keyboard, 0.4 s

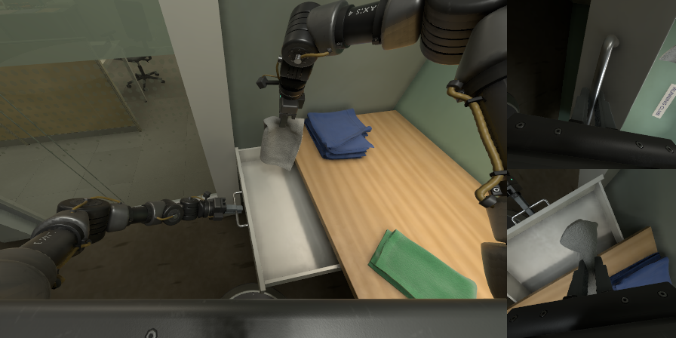R 100 393 519, -3 98 19, 8 -19 98, 13. L -63 736 362, 91 37 17, 37 -93 7, 12. Base. Head 0 52. Camera 1495, 0 78 62, 100 0 0

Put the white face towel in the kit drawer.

R> a14 f29 w29 i3 q6 l1 x5 L> x12
